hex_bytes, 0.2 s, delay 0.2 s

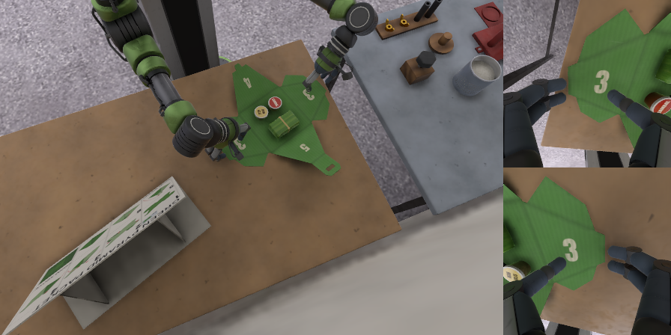R -47 863 333, 9 99 8, -79 12 -61, 57, tips 0 -38 136, 12 36 136, -12 36 137. L 228 862 549, -9 99 -8, -78 -12 -61, 56, tips 0 37 136, 12 -36 136, -12 -37 137. Base. Camera 1655, 2 96 29, 100 -2 0

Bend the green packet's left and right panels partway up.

7F88118878038177FF8BD8008008008008008008008008008087F588E7FE7DF7FD8DC800800800800800800800800800800800800
